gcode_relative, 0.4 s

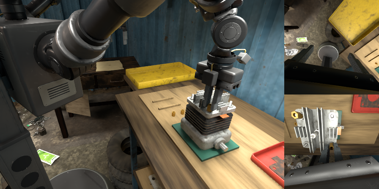R 286 -597 1032, 0 0 -100, -30 -95 0, 15. L 551 48 1102, 0 0 -100, 0 -100 0, 110. Camera -173 -690 1297, 70 53 -48, 61 -79 0

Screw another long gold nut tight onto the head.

T1 G91 G1 X0.0 Y0.0 Z0.0 A0.0 B-0.1 C0.2 S29.8
T2 G91 G1 X0.0 Y0.1 Z0.0
